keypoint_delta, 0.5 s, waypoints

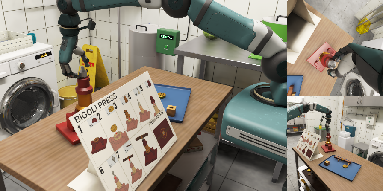R -218 358 933, 38 82 44, -61 58 -54, 40, tips 15 19 124, 21 74 125, 4 74 126. Base. Camera 617, 1 44 90, 100 -3 0

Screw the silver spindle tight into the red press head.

R567502479338498546422491532t500505500i501495500m501494500 B500500500
